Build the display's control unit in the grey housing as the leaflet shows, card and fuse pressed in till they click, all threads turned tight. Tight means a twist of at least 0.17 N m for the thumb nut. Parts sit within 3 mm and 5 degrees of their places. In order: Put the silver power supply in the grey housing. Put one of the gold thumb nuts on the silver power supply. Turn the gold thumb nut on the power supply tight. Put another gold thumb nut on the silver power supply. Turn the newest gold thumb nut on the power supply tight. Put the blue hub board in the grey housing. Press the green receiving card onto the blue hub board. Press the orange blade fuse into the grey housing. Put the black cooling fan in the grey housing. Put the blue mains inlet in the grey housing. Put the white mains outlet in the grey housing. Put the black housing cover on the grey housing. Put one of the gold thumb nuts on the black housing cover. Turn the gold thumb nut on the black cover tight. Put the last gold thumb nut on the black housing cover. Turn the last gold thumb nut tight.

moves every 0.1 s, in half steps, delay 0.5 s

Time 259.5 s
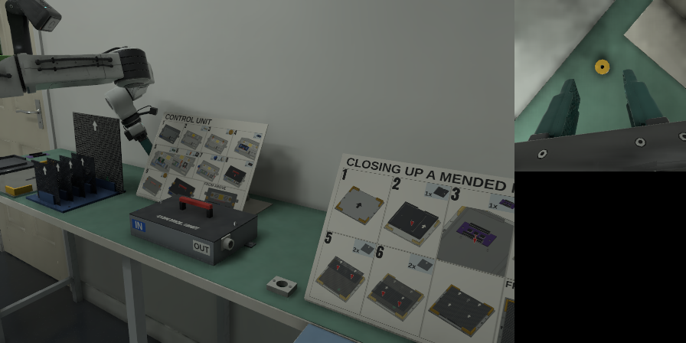C517 R404587597544589514531500405051e413506520

R508550502
R500534500
R498524500
hold
R500502498
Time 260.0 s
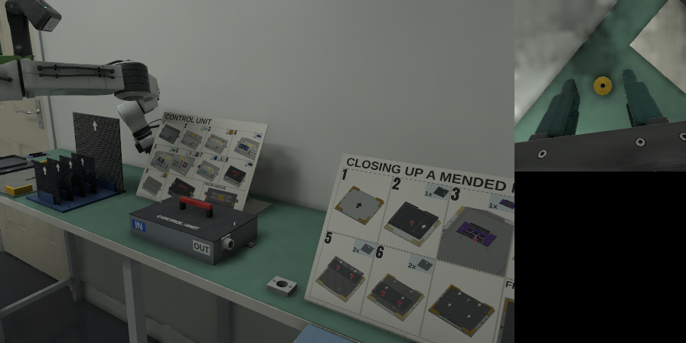C517 R412601600541590513531500405051e413515520

hold
R500500500500500500460
R500500500500500500460
R500500500500500500460
R500498500500500500460
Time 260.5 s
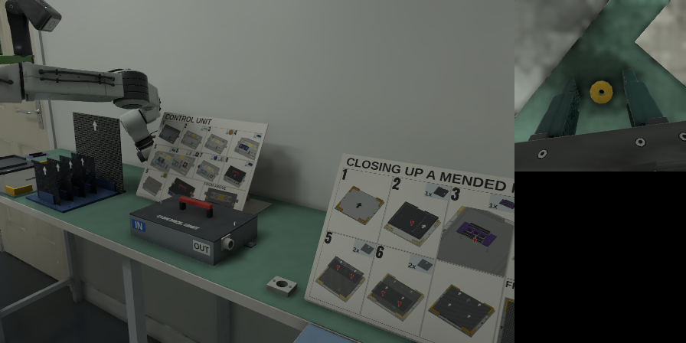C517 R412608600540591513531500405051e412521521

R500498500500500500463
hold
hold
hold
hold
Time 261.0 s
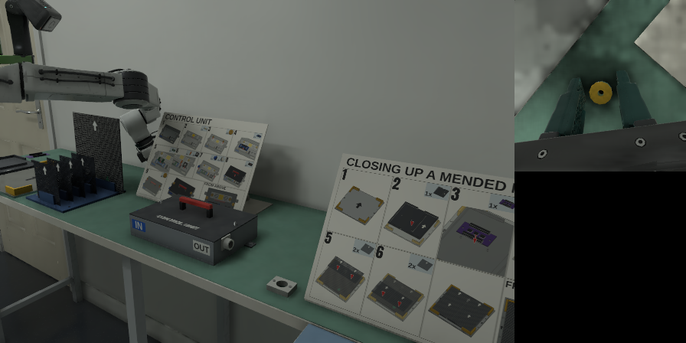C517 R412608600540591513531500405033e412521520

hold
R500488500
R500472500
R500452500
R498436500
R492416498500498500500
R482400497500496500500
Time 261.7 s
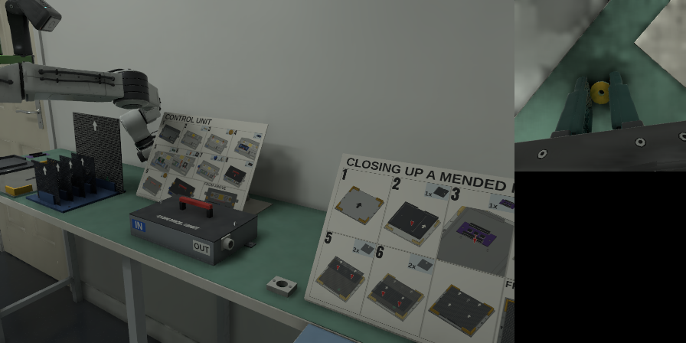C517 R412608600540591513531500405023e412521520

R470392495502492504500
R460394493506488508500
R450398490512486510500
R443404484516484513500
R455414463517480515500
